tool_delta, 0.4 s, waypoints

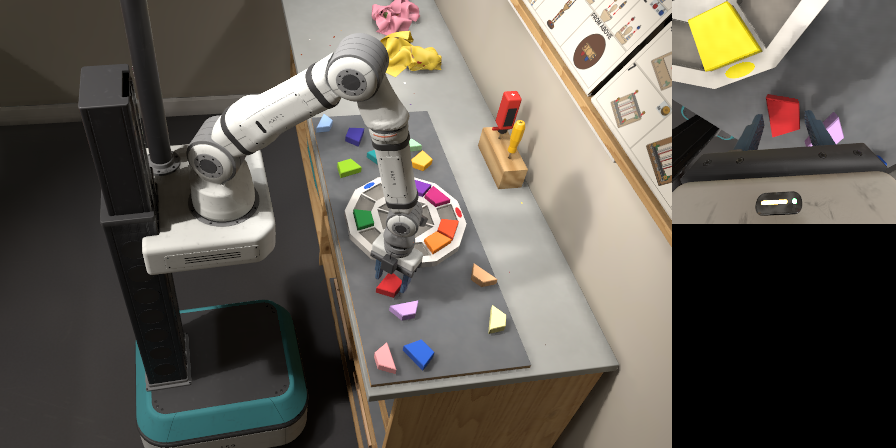R 208 1267 986, 0 100 0, 83 0 -56, 59. Base. Camera 1311, 4 74 68, 100 -6 0

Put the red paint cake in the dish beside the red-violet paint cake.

R501500507500500500454 B500500500
